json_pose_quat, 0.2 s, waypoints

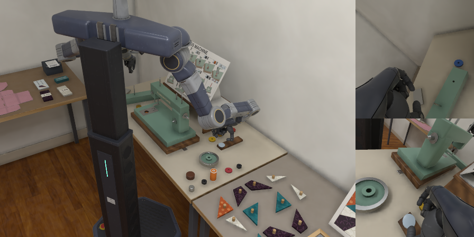R 312 -368 833, -21 0 -98, 0 100 0, 29, tips 16 16 107, 16 77 108, 6 44 74, -10 40 66, -21 39 60. L 502 301 991, 0 0 -100, -94 -34 0, 12, tips 17 -28 106, 18 -66 108, 6 -44 74, -10 -40 66, -22 -39 59. Base. Camera -1010 -775 1879, 74 37 -56, 46 -89 1
{"right": {"position": [0.312, -0.368, 0.833], "rotation": [0.104, -0.002, -0.995, 0.001], "gripper": 0.029, "thumb": [0.016, 0.016, 0.107], "index": [0.016, 0.077, 0.108], "middle": [0.006, 0.044, 0.074], "ring": [-0.010, 0.040, 0.066], "little": [-0.021, 0.039, 0.060]}, "left": {"position": [0.502, 0.301, 0.991], "rotation": [0.000, -0.818, 0.575, 0.001], "gripper": 0.012, "thumb": [0.017, -0.028, 0.106], "index": [0.018, -0.066, 0.108], "middle": [0.006, -0.044, 0.074], "ring": [-0.010, -0.040, 0.066], "little": [-0.022, -0.039, 0.059]}, "base": [0.000, 0.000, 0.000]}

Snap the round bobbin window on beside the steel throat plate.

{"right": {"position": [0.312, -0.368, 0.820], "rotation": [0.104, 0.000, -0.995, 0.001], "index": [0.015, 0.078, 0.108]}, "left": {"rotation": [0.001, -0.818, 0.575, 0.000], "thumb": [0.018, -0.028, 0.107], "middle": [0.006, -0.044, 0.075], "little": [-0.021, -0.040, 0.059]}}
